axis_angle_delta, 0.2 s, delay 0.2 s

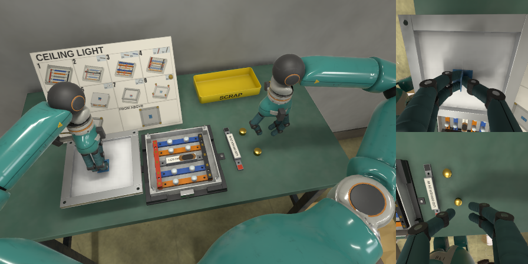R 400 -232 109, 0 -1 -100, -24 -97 1, 24, tips 0 -21 145, 12 20 146, -12 20 147. L 496 251 102, -10 0 -99, 96 -24 -10, 0, tips 0 6 145, 12 -7 146, -12 -6 146. Base. Camera 65 158 738, 53 -25 -81, -41 -91 1

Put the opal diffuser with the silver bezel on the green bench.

right position: 0.0 0.0 0.0; rotation: -0.85 0.33 0.40 0.1; gripper: 2.4; thumb: 0.0 0.0 0.1; middle: 0.0 0.1 0.0
left position: 1.3 7.7 -1.2; rotation: 0.68 -0.73 -0.07 0.6; thumb: 0.0 -2.3 -1.5; index: 0.0 1.8 -0.9; middle: 0.0 1.9 -1.0
